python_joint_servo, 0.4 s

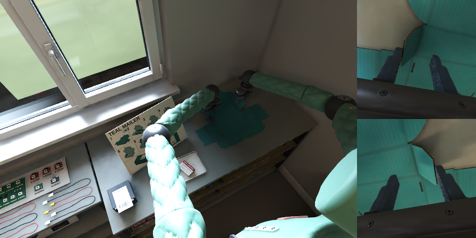R joints 67 37 -86 61 83 -71 13, 940 -360 70, -1 8 -100, 18 -98 -8, 60. L joints 70 5 -94 57 78 -70 66, 897 -135 72, 2 -8 -100, 19 -98 8, 46. Torso joints 844. Base. Camera 112 257 1180, 58 -13 -80, -26 -96 -4
right.servo_j([1.177, 0.654, -1.507, 1.073, 1.450, -1.239, 0.231])
right.gripper.move(0.060)
left.servo_j([1.228, 0.090, -1.648, 1.002, 1.359, -1.222, 1.145])
left.gripper.move(0.046)
torso.move(0.844)
base.move(0.000, 0.000, 0.000)

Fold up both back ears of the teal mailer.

right.servo_j([1.105, 0.630, -1.382, 0.992, 1.658, -1.241, 0.064])
right.gripper.move(0.024)
left.servo_j([1.151, 0.117, -1.540, 1.008, 1.394, -1.026, 1.052])
left.gripper.move(0.024)
torso.move(0.842)
base.move(0.000, 0.000, -0.001)
